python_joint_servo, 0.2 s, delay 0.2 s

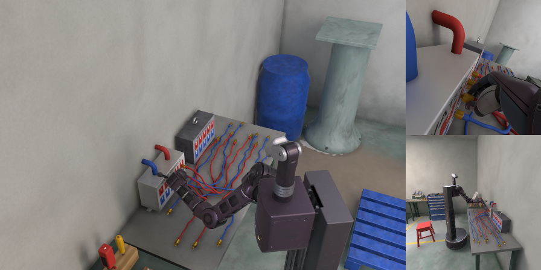R joints 33 3 55 78 -63 -64 81, 403 -559 114, 25 -35 -90, -57 -81 16, 10, tips 11 29 104, 20 52 105, 5 51 105, -8 36 48, -19 35 43. Torso joints 790. Base. Camera 367 853 1508, -6 -78 -62, -99 10 -3
arm.servo_j([0.578, 0.055, 0.967, 1.369, -1.105, -1.116, 1.417])
arm.gripper.move(0.010)
arm.move_thumb(0.011, 0.029, 0.104)
arm.move_index(0.020, 0.052, 0.105)
arm.move_middle(0.005, 0.051, 0.105)
arm.move_ring(-0.008, 0.036, 0.048)
arm.move_little(-0.019, 0.035, 0.043)
torso.move(0.790)
base.move(0.000, 0.000, 0.000)

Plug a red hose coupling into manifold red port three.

arm.servo_j([0.623, 0.094, 0.939, 1.240, -1.151, -1.099, 1.495])
arm.gripper.move(0.000)
arm.move_thumb(0.022, 0.075, 0.068)
arm.move_index(0.016, 0.024, 0.090)
arm.move_middle(0.004, 0.027, 0.089)
arm.move_ring(-0.008, 0.036, 0.047)
arm.move_little(-0.018, 0.035, 0.043)
